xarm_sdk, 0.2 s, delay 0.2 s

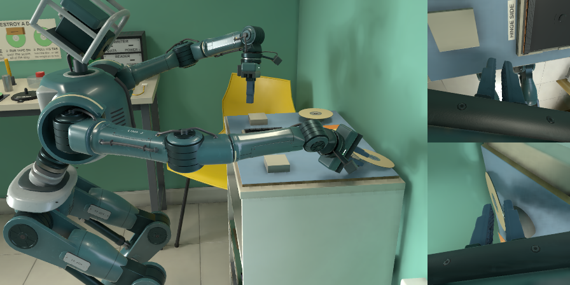R 785 -230 46, 75 43 -50, -51 -12 -85, 16. L 535 140 109, -7 -21 -98, -28 -93 22, 10. Base. Camera 371 -1278 537, 2 93 -38, 100 -4 -4
right.set_servo_cartesian([785.3, -230.3, 46.1, -120.6, 7.5, -64.8])
right.set_gripper_position(124)
left.set_servo_cartesian([535.3, 140.0, 109.1, 167.3, 0.6, -16.9])
left.set_gripper_position(78)
base.move(0.0, 0.0, 0.0)

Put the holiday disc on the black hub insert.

right.set_servo_cartesian([801.9, -219.7, 34.9, -120.6, 7.4, -64.9])
left.set_servo_cartesian([535.4, 140.1, 109.0, 167.3, 0.7, -16.9])
base.move(-0.1, 0.0, 0.0)
